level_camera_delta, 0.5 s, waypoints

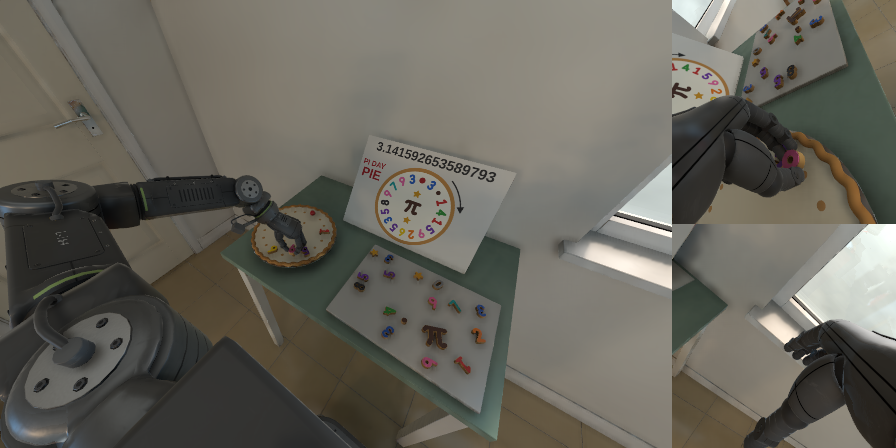R 528 255 124, 0 100 0, 57 0 82, 81, tips 13 -10 103, 18 89 104, 3 90 105, -11 90 102, -24 88 86. L -124 505 425, 0 100 0, -99 0 15, 15, tips 13 -26 105, 20 -53 105, 6 -52 106, -8 -35 50, -18 -34 46. Base. Camera 583, 0 69 72, 100 0 0

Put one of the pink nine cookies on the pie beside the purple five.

R500500500 L497503502501499500486t500494498i500502500m500503498r500501500l500500500 B500500500
